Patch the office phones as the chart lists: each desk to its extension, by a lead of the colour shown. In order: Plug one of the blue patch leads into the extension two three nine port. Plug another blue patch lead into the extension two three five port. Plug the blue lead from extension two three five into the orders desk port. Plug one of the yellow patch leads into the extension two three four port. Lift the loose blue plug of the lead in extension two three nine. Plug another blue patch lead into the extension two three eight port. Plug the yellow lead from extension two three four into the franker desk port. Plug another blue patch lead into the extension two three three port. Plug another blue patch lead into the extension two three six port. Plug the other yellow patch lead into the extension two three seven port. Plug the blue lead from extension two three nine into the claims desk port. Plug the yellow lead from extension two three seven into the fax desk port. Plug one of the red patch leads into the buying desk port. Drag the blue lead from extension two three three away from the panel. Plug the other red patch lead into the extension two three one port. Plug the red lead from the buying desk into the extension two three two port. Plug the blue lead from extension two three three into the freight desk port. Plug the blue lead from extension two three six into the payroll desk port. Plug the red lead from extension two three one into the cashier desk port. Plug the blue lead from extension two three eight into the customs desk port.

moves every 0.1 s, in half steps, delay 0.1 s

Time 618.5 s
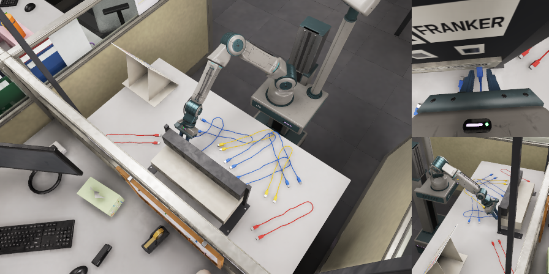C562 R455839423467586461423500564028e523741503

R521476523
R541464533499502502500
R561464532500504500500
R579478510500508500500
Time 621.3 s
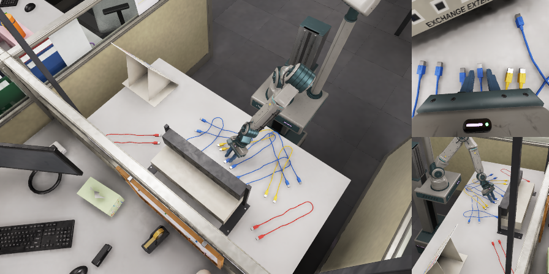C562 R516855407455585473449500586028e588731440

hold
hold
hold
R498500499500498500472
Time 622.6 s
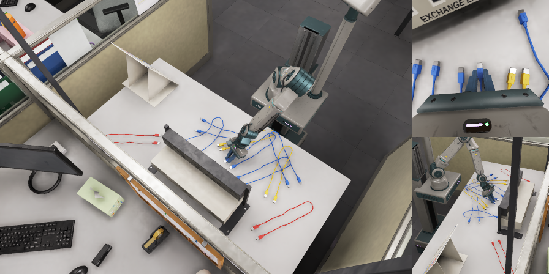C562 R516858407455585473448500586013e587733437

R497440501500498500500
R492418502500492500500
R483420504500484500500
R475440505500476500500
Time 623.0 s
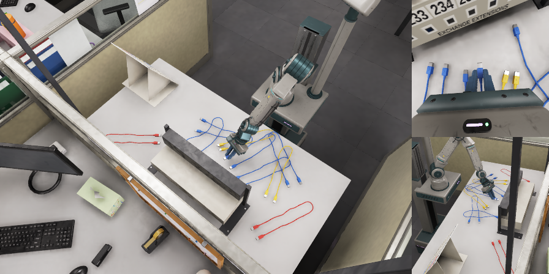C562 R515847407455585472446500584013e586725448

R471462505500472500500
R468476498500474500500
R465486495500476500500
R464494486498478499500
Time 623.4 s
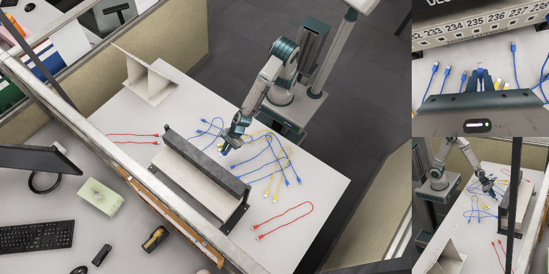C562 R509837408461585464431499572013e573718465

R457500475498484499500
R453506463498490499500
R459512457500494500500
R467512462
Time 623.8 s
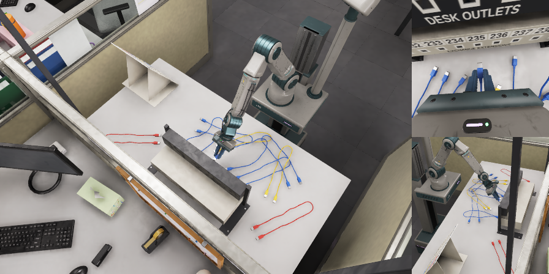C562 R500838402466585460424500565013e556721473

R482506479
hold
R500500500
hold
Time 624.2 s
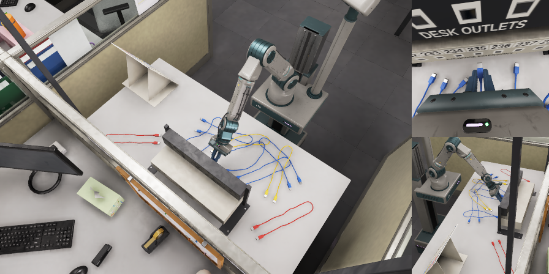C562 R497839398466585460424500564013e551724471

hold
hold
hold
hold
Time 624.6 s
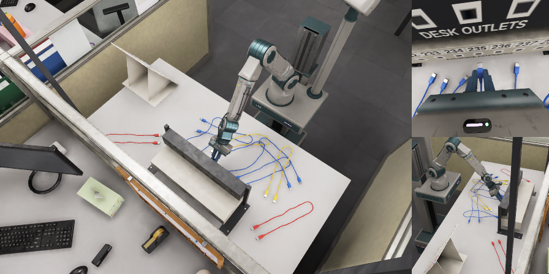C562 R497839398466585460424500564013e551724471

hold
hold
R495496492
R491494487503498499500
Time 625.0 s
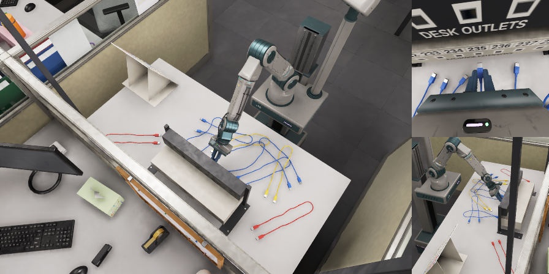C562 R497839398466585460424500564013e551724471

R487494482
R486498484
R490500486
R492500490
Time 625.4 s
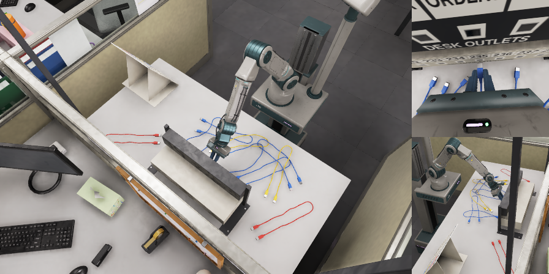C562 R494839395467586461423499564013e548726472

R493498493
R493498493
R494500491
R491498487
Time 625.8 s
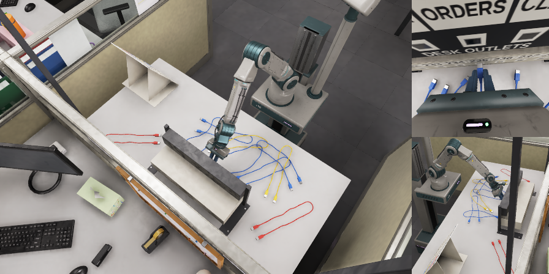C562 R493839393467586461423499564013e546727471

R490498486
R488500485
R490500486
R486500484
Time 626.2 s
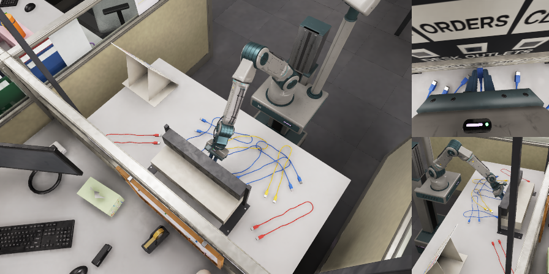C562 R492839392467586461423499564013e544729471

hold
hold
R498500496
R503498502
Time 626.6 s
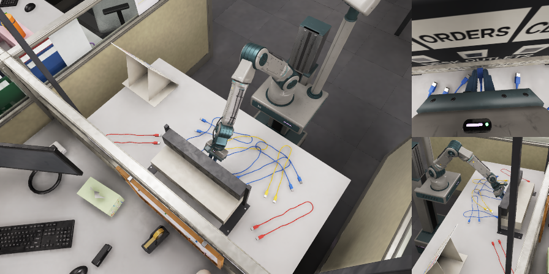C562 R491839391467586461423499564013e543729471

hold
R503498502
R503498502
hold
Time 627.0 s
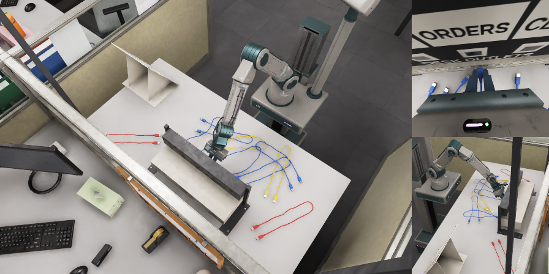C562 R491839391466586461423499564013e545729470

R503498502500500500515
hold
hold
hold
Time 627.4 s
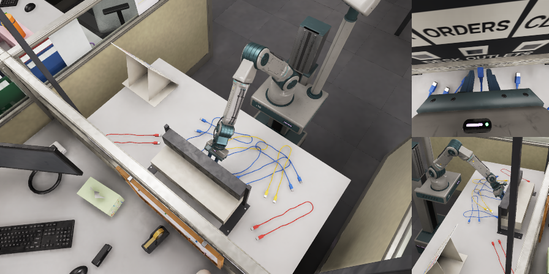C562 R492838392466585461423499564028e545728470

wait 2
R502498504
R512486515
R525470528
R538456534499508502500
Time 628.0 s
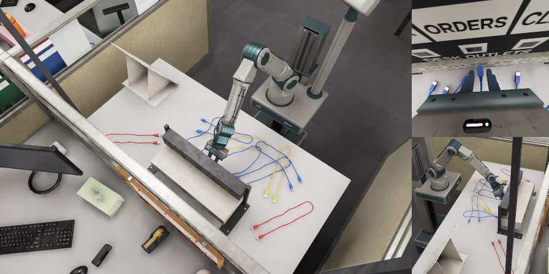C562 R492838392466586461423499564028e546727472

R542454531499520502500
R537464512496528502500
R528476494495534504500
R521492485497538505500
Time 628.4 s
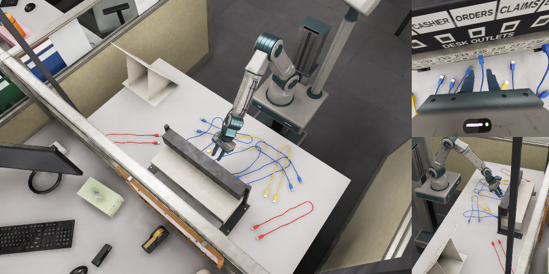C562 R499830398462585463429499571028e560719473

R520500480496540507500
R519514481496542507500
R519526481496540507500
R518542483497540508500e542532427
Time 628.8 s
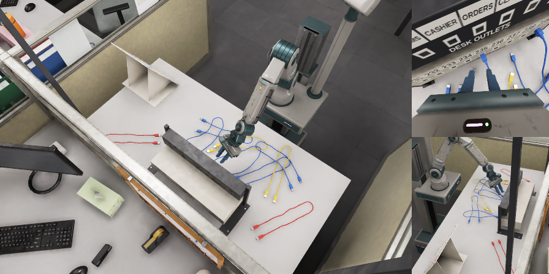C562 R504829395449581473453500589028e574720461

R516552482497540508500
R509566475497536508500
R501574469498530506500
R492568471500518504500
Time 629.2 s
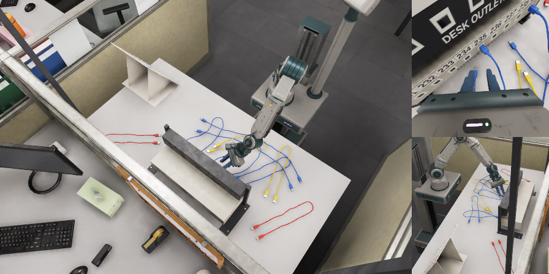C562 R508839390439578486479501598028e581728445

R486550477501508503500
R491526487500502500500
R496510495
hold
